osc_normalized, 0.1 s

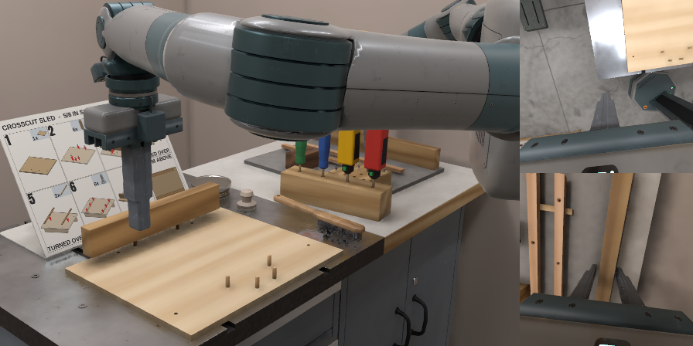R 283 -913 46, 0 0 -100, -57 -82 0, 46. L 614 283 258, 0 0 -100, -53 -85 0, 0. Base. Camera 314 1114 624, 15 -93 -32, -99 -16 1

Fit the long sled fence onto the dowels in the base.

[-0.001, 0.002, 0.003, 0.000, 0.000, 0.000, 0.83, 0.000, 0.000, 0.000, 0.000, 0.000, 0.000, 1.00, 0.000, 0.000, 0.000]
